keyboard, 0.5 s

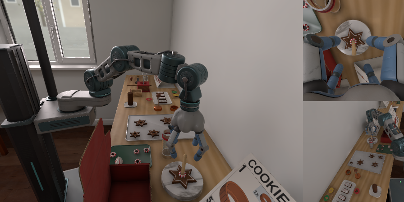R 128 380 435, 3 100 -1, 57 -3 -82, 86, tips 0 -52 157, 52 0 157, 0 52 157, -52 0 157. Base. Camera 540, 1 42 91, 100 -2 0

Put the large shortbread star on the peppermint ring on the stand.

> a10 r21 w104 k6 q1 l14
